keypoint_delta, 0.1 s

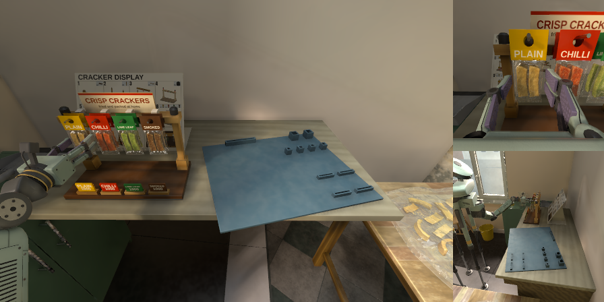R -438 318 478, 0 0 100, 100 0 0, 62. Base. Head -20 36. Camera 491, 0 59 81, 100 0 0

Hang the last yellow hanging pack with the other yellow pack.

R500500493 B500500500 E499500
